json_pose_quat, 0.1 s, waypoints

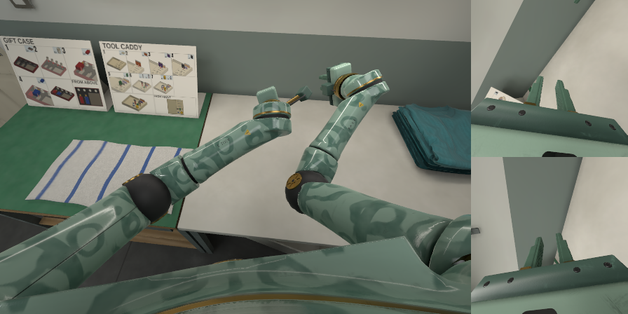R 629 -387 1066, 86 -7 -50, -50 -25 -83, 26. L 547 -184 1067, 82 -29 -50, -57 -28 -77, 26. Base. Head -8 56. Camera 109 -11 1456, 55 -8 -83, -14 -99 0
{"right": {"position": [0.629, -0.387, 1.066], "rotation": [0.284, -0.674, 0.544, -0.412], "gripper": 0.026}, "left": {"position": [0.547, -0.184, 1.067], "rotation": [0.186, -0.652, 0.571, -0.462], "gripper": 0.026}, "base": [0.000, 0.000, 0.000], "head": [-0.140, 0.976]}

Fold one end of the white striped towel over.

{"right": {"position": [0.628, -0.386, 1.067], "rotation": [0.283, -0.672, 0.548, -0.410]}, "left": {"position": [0.546, -0.184, 1.067], "rotation": [0.185, -0.653, 0.572, -0.461]}, "base": [0.014, 0.070, 0.235], "head": [-0.124, 0.974]}
